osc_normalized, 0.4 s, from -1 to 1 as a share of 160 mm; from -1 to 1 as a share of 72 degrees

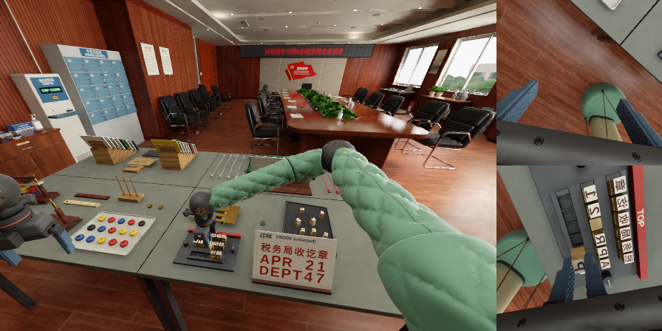R 651 2 109, 0 0 -100, 90 -44 0, 15. L 593 433 292, 0 0 -100, 0 -100 0, 110. Camera 151 -20 735, 84 -25 -48, -28 -96 1

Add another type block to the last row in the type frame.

[-0.008, 0.041, -0.046, 0.002, 0.001, 0.020, 1.00, -0.002, -0.003, 0.003, 0.000, 0.000, 0.000, -1.00]
